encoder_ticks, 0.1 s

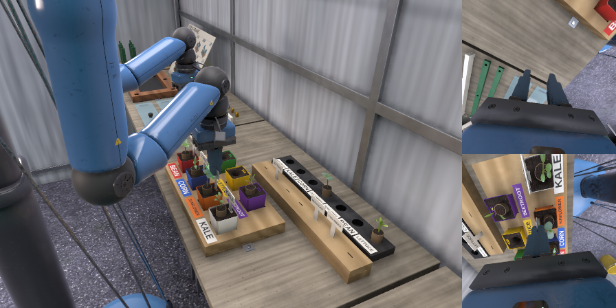R joints -25 -11 120 0 -108 -55, 332 -97 987, 0 0 -100, -98 18 0, 1. L joints 10 5 105 0 -110 90, 454 282 1001, 0 0 -100, -98 -17 0, 35. Torso joints 845. Base. Camera -31 -737 1457, 47 73 -50, 84 -55 -1
1763,1918,3409,2050,819,1427,1,2163,2105,3243,2050,795,3071,35,845,0,0,2048

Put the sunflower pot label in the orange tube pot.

1763,1916,3400,2051,831,1427,0,2163,2105,3242,2050,796,3071,35,845,0,0,2048
